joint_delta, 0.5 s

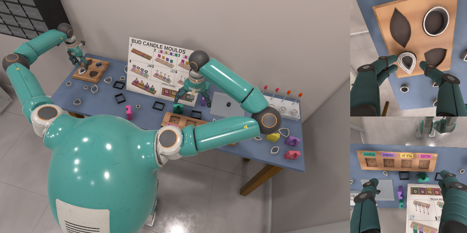R joints 130 103 -67 133 124 -101 -27, 332 -280 211, 0 0 -100, 0 100 0, 126, tips 0 -75 146, 12 74 147, -12 74 147. L joints 109 80 -81 74 -79 86 -89, 591 411 55, 0 0 -100, -30 -95 1, 46, tips 0 32 146, 12 -31 147, -12 -31 147. Torso joints 364. Base. Camera -233 -288 929, 55 8 -83, 18 -98 3

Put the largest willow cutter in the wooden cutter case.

R499500499501499501500500 L544390502483489520821506t500503500i500496500m500497500 B500500500
